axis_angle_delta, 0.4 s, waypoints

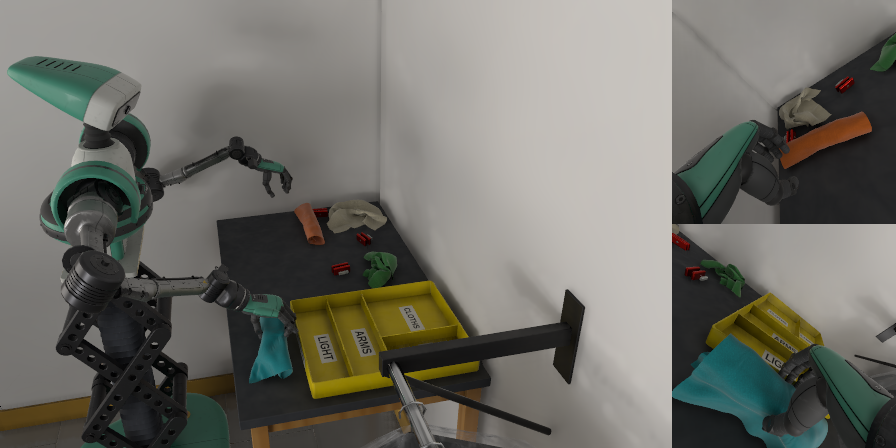R 413 -307 74, 23 2 -97, 97 0 23, 52, tips 16 1 124, 21 69 126, 4 68 126, -13 64 122, -28 90 109. L 498 376 143, 13 3 -99, -97 -22 -14, 36, tips 15 -21 124, 21 -72 125, 4 -72 125, -13 -72 122, -27 -75 109. Base. Camera 329 -1633 1069, 16 87 -47, 98 -19 -3

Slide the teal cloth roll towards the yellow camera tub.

right position: 0.0 -0.3 0.0; rotation: -0.45 0.56 -0.70 0.1; gripper: 3.8; thumb: 0.0 1.7 0.0; index: 0.0 -0.9 -0.2; middle: 0.0 -0.5 -0.1; ring: 0.0 -0.2 0.0; little: 0.0 0.0 0.0
left position: 0.0 0.0 0.0; gripper: 3.6; thumb: 0.0 0.0 0.0; index: 0.0 0.0 0.0; middle: 0.0 0.0 0.0; ring: 0.0 0.0 0.0; little: 0.0 0.0 0.0
base: 0.0 0.0 0.0
